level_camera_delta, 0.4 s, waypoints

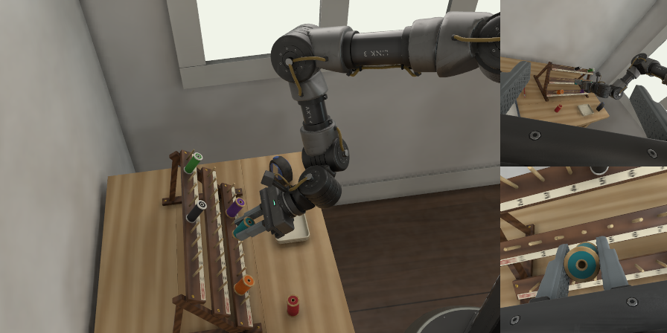R -75 964 699, -84 54 -10, -12 0 99, 28. L 391 574 153, -83 7 55, 49 -37 79, 110. Camera 1140, -4 73 68, 100 6 0

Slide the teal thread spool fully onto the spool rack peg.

R474493496500500499494 L501500500
